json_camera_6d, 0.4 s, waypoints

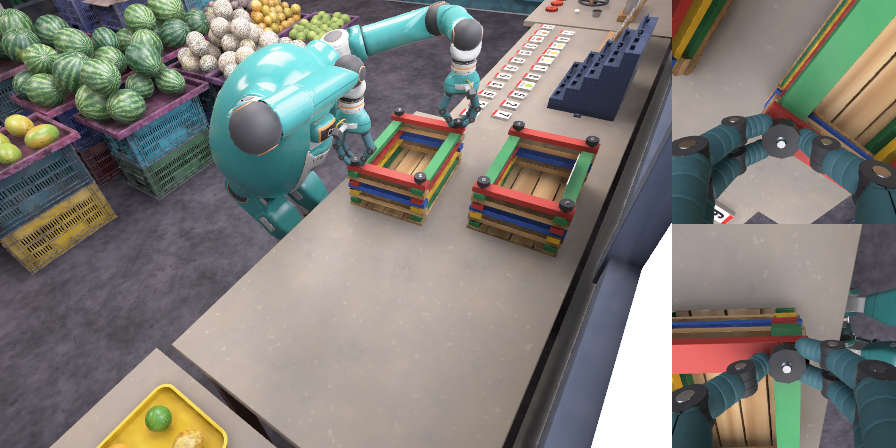R 52 -170 1080, 10 71 69, -87 -28 41, 18, tips 0 -18 145, 12 16 147, -12 18 146. L 341 -289 1160, 11 71 69, -99 12 4, 18, tips 0 18 145, 12 -17 146, -12 -18 146. Base. Camera 1585, -10 -71 -69
{"right": {"position": [0.052, -0.170, 1.080], "rotation": [-0.492, 0.642, -0.588, -0.865, -0.283, 0.414], "gripper": 0.018, "thumb": [0.000, -0.018, 0.145], "index": [0.012, 0.016, 0.147], "middle": [-0.012, 0.018, 0.146]}, "left": {"position": [0.341, -0.289, 1.160], "rotation": [0.054, 0.694, -0.718, -0.993, 0.116, 0.037], "gripper": 0.018, "thumb": [0.000, 0.018, 0.145], "index": [0.012, -0.017, 0.146], "middle": [-0.012, -0.018, 0.146]}, "base": [0.000, 0.000, 0.000]}

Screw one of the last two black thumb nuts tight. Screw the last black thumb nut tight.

{"right": {"position": [0.050, -0.168, 1.079], "rotation": [-0.896, 0.368, -0.247, -0.432, -0.598, 0.675], "gripper": 0.004, "thumb": [0.000, 0.009, 0.131], "index": [0.012, -0.005, 0.137], "middle": [-0.012, -0.002, 0.137]}, "left": {"position": [0.341, -0.290, 1.161], "rotation": [-0.508, 0.638, -0.579, -0.855, -0.288, 0.432], "gripper": 0.004, "thumb": [0.000, -0.010, 0.131], "index": [0.012, 0.003, 0.137], "middle": [-0.012, 0.003, 0.137]}, "base": [0.000, 0.000, 0.000]}
